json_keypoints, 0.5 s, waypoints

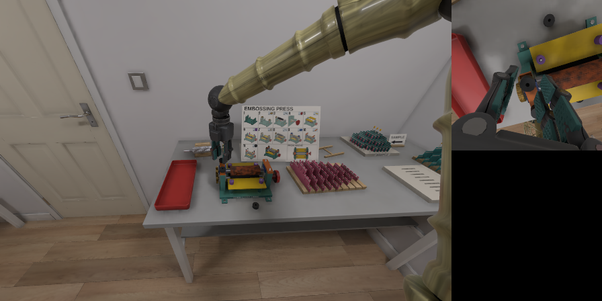R 653 -8 146, 0 0 -100, -56 -83 0, 38. Base. Camera 139 -4 510, 83 -3 -55, -4 -100 0
{"arm": {"points": [652.5, -7.9, 265.8, 669.2, 16.3, 145.9, 636.4, -31.6, 145.7]}, "base": [0.0, 0.0, 0.000]}

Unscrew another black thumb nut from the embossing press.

{"arm": {"points": [652.6, -8.8, 251.2, 669.2, 15.4, 131.3, 636.5, -32.5, 131.1]}}
